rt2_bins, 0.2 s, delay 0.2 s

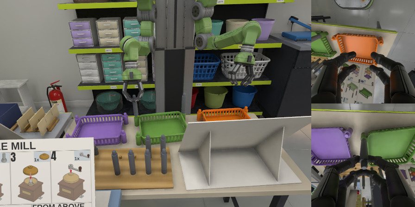R 411 -263 155, 35 0 -94, -1 100 0, 11, tips 18 -12 145, 18 15 145, -18 5 142, -18 -5 142. L 357 270 194, 29 -19 -94, 0 98 -19, 34, tips 18 25 147, 18 -25 147, -18 -25 147, -18 25 147. Base. Camera 1258 -190 613, -87 3 -50, 5 100 -3

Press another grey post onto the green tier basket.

0 128 128 128 128 128 128 255 128 128 128 128 128 128 128 128 128 128 128 128 128 128 128 128 128 128 185 128 128 128 128 128 128 128 128 128 128 128 128 128 128 128
